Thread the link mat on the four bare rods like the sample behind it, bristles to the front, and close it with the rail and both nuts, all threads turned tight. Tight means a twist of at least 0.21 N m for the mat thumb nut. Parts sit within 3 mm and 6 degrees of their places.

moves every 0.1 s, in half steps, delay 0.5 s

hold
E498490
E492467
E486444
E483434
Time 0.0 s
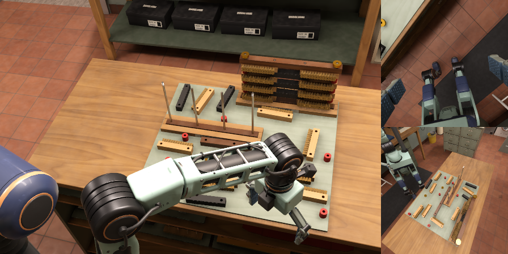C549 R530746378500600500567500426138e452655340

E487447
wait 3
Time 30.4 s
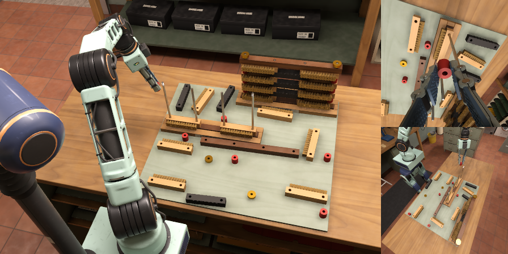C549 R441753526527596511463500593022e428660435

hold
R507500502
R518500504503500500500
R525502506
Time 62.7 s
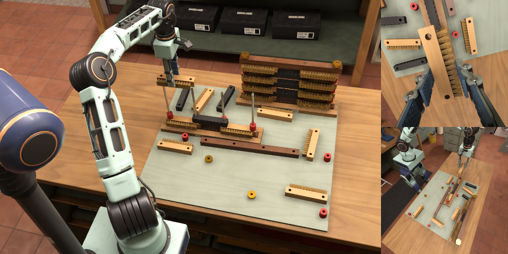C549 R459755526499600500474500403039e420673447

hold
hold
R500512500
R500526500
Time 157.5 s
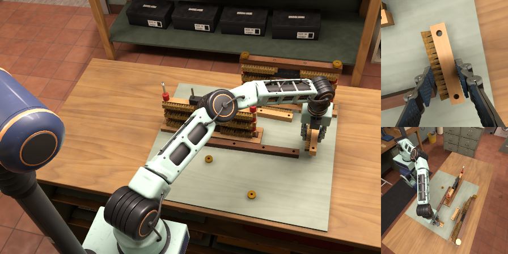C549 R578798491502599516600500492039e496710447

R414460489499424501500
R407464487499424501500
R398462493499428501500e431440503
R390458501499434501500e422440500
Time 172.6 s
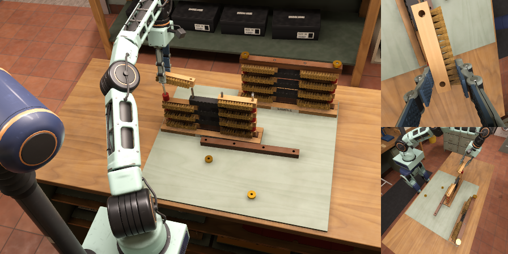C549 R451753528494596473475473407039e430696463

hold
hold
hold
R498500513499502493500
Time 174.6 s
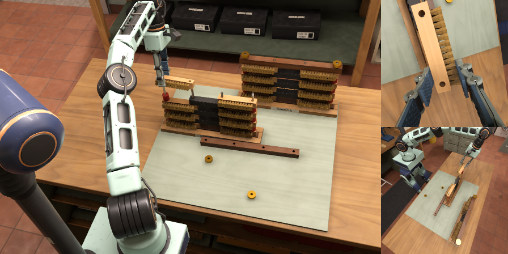C549 R450757529501596472475473407039e427699464

R500484500
hold
hold
R499486496e496500499
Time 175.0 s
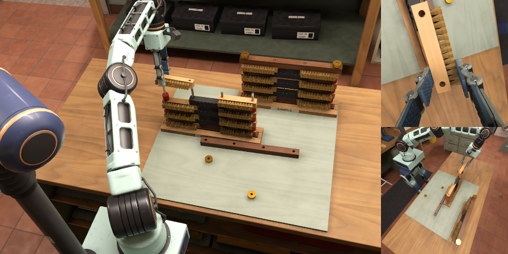C549 R450755529500596472475473407039e428698463

R497478489
R495496480499496499500
R493518476499494499500
R495520483
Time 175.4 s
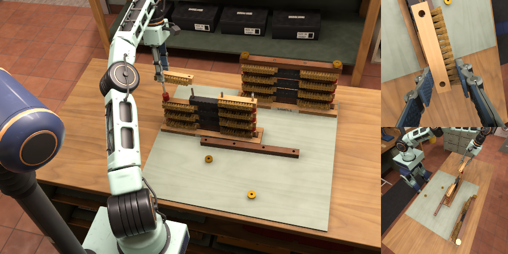C549 R450752529500596472475473407039e429698463

hold
hold
hold
R503500511499504499500
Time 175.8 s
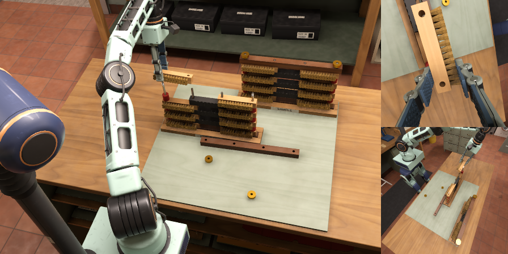C549 R449750526501596472477473407039e423694461

R505502520500506497500
R510508521
R505510517500502500500
R503514509
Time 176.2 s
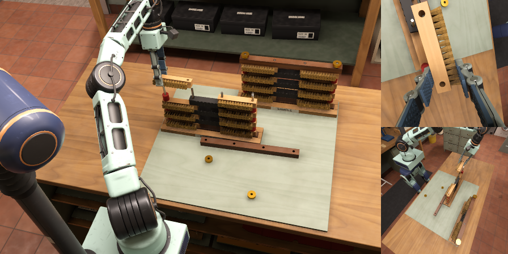C549 R449752524502596471477473407039e421694460

R501518501
R499518499
R500518500
R500518500
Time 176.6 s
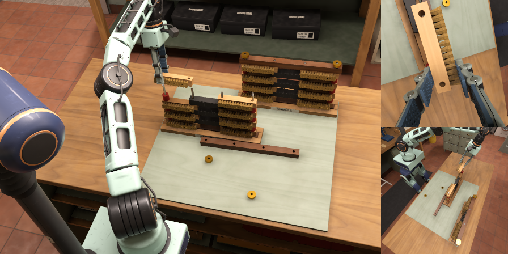C549 R450753528502596471475473407039e428699464

R500520500
hold
hold
hold
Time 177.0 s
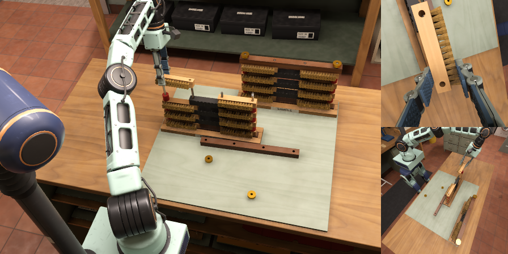C549 R450757529502596471474472407039e427700464

R500500500
R500482500500500500500
R501470501
R500468500
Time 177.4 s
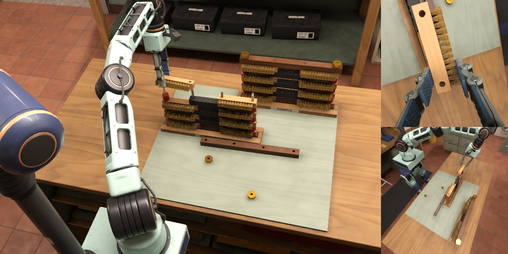C549 R450758529502596472474473407039e426699463

R500484500
hold
R500500500
hold
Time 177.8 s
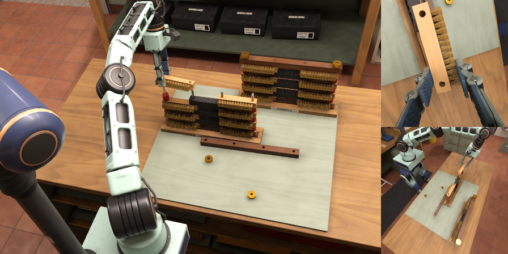C549 R450756529502596472474473407039e427698463

hold
R499504496504498496500
R497506489511496492500
R496506482520496483500e390450445
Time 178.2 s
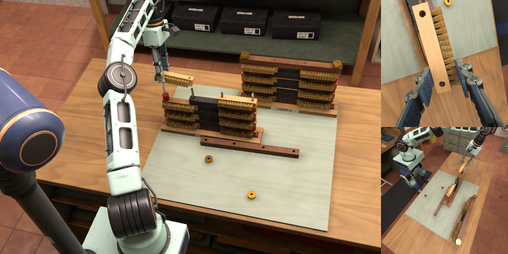C549 R450752529502596472474473407039e428698463

R499508479527494479500e379450430
R499508479523496481500
R500504483516498485500
R502502493
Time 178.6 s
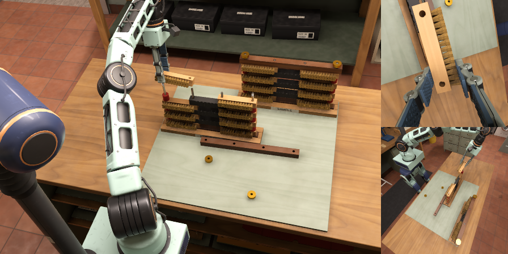C549 R450753528503597474475476406039e421694460

hold
hold
R501500510500502500500
R503500520500504500500
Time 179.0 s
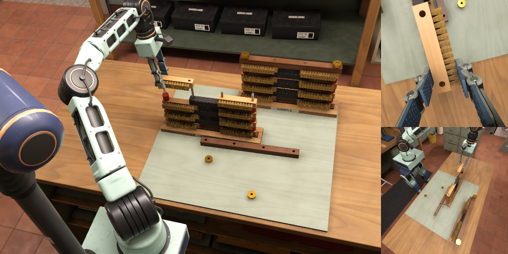C549 R449755524517598491476495403039e401686448

R503502523
R503504517
R501508510501500501500
R500514503
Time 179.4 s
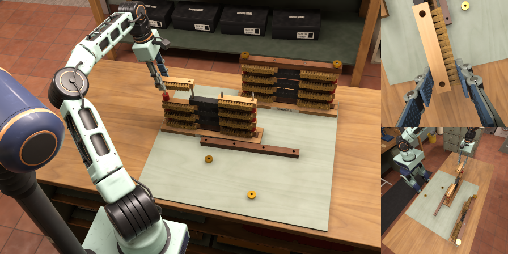C549 R450755524519598493476497403039e401686448

R500518500
R500520500
R500520500
R500518500
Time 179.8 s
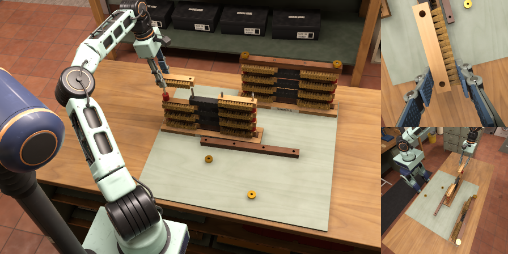C549 R450756528518598492474497403039e404688451

hold
hold
R500500500
hold
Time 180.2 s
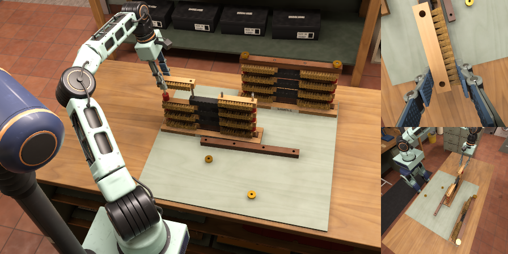C549 R450760528518598492474497403039e403689451

R500502500
R500514500
R500528500
R500544500
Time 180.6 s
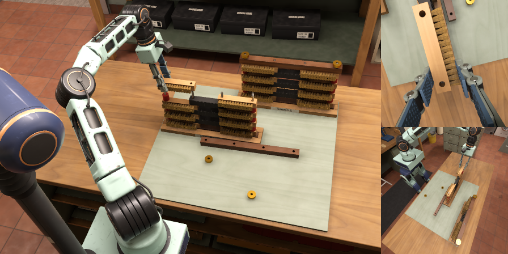C549 R450762528518598493474497403039e403690451

R499548501
R499538501e490522504
R499524499500500500513
hold
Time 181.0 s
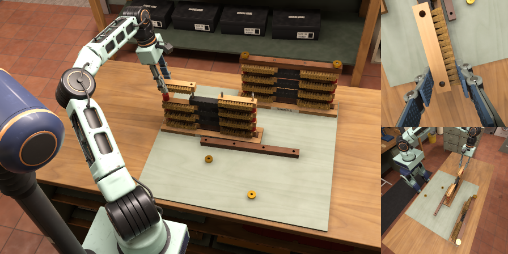C549 R450765528518598492474497403039e403691452

R500502500
hold
hold
hold
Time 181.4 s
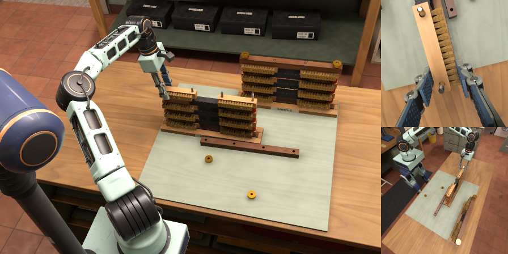C549 R450773528518598492474497403043e401695453

R500482500
R500460500
R504430493501500501500
R510412482504500501500
R525432451508500503500
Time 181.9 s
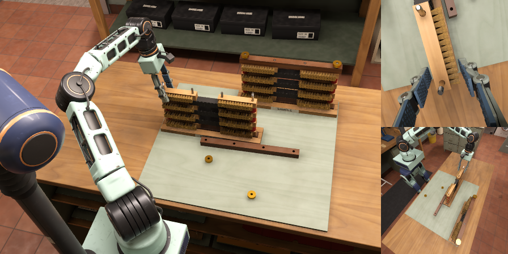C549 R450774528518598492474497403053e401695453

R541468421508500503485e475438440
R548510406508500503500e474448442
R549540404508498503500e481454446
R548552406508498503500e494458453
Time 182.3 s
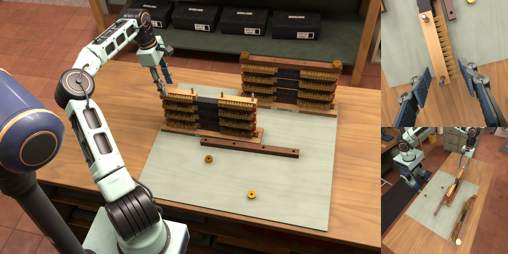C549 R451760526517598494474499403053e402687449

R551554406508500503500e505458459
R555554410510500504500e519462471
R560558422510498504500
R574560444508498503500
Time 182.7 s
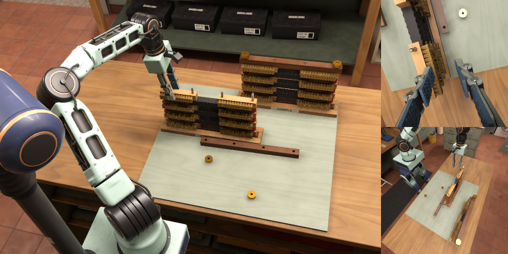C549 R460760508515599502475505403038e398675436

R590564469508498503500
R598562497511498503500
R599558518511498503500e591524565
R597556528510498502500
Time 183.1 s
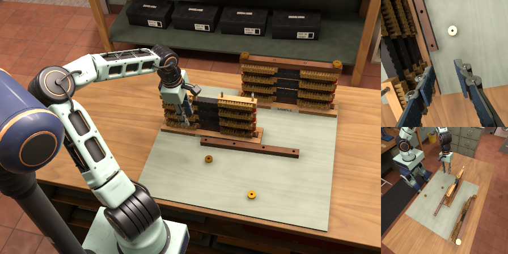C549 R472772488511599510476513404038e402666430

R599556532510498502500
R597554534508498503500
R592550531507498502500
R568538524506500500500e559544532
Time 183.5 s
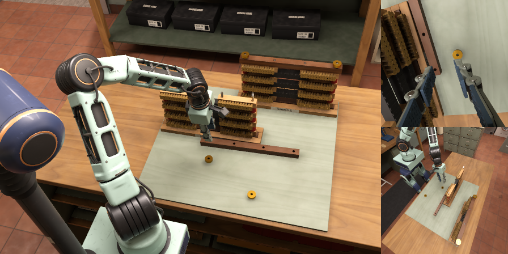C549 R493785486508598518477519405038e421667440

R542524515506500500500
R517510509
R504502504
hold
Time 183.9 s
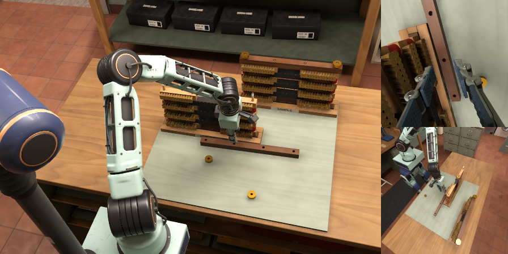C549 R514798492506597523477524406038e442677452

hold
hold
hold
R499498501
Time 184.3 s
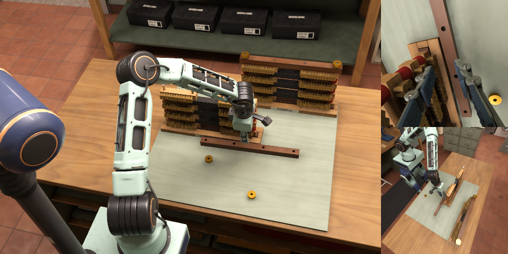C549 R520801494506597525477526406037e447681455

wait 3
R501520499
R504540496
R504558496
R501562499
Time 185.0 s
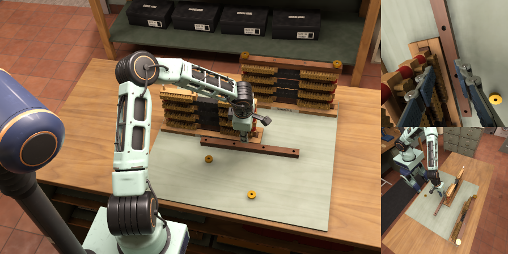C549 R519801494506597525477526406038e446681455

R501548499e511530517
R500528500
R500512500
hold
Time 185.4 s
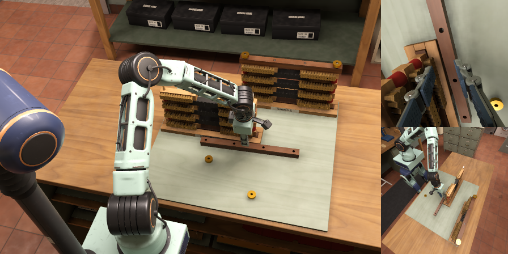C549 R520808493506597525477526406038e449685457

hold
hold
R500500500500500500462
hold
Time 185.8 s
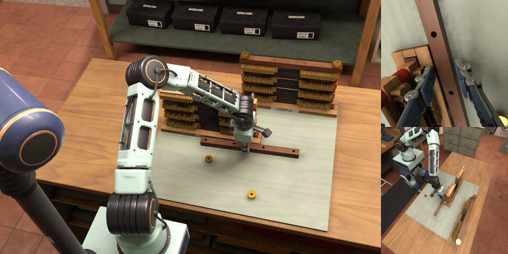C549 R520816493506597525477526406038e451689459

hold
hold
hold
hold
R499492499
